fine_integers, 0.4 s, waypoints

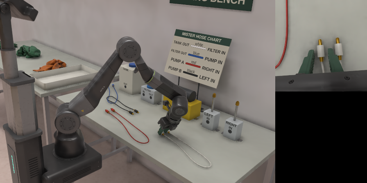R 503 -214 23, 7 50 -86, 99 -15 0, 29. Base. Camera -522 -1097 774, 64 68 -36, 74 -67 3
50304,-21397,2268,-20795,-17872,-5600,2853,0,0,0

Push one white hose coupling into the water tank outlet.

50365,-21015,1590,-20811,-17882,-5602,2853,-7,-7,0
